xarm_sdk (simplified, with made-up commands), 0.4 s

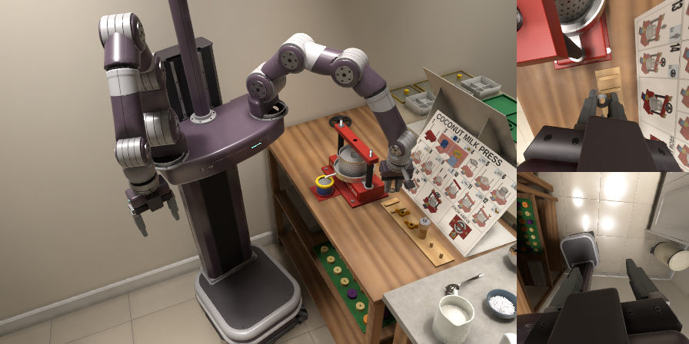R 282 -319 1098, 1 0 -100, -1 -100 0, 78. L 420 417 876, -17 14 -97, 58 81 2, 23. Base. Camera 1081 -462 1831, -68 38 -63, 56 82 -11
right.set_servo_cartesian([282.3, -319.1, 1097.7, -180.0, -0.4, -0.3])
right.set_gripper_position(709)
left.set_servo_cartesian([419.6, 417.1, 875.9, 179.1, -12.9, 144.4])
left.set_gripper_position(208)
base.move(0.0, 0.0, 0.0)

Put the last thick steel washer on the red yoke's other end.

right.set_servo_cartesian([281.8, -319.4, 1097.8, -179.9, -0.4, -0.3])
left.set_servo_cartesian([400.0, 411.5, 989.8, 180.0, -8.2, 110.0])
left.set_gripper_position(0)
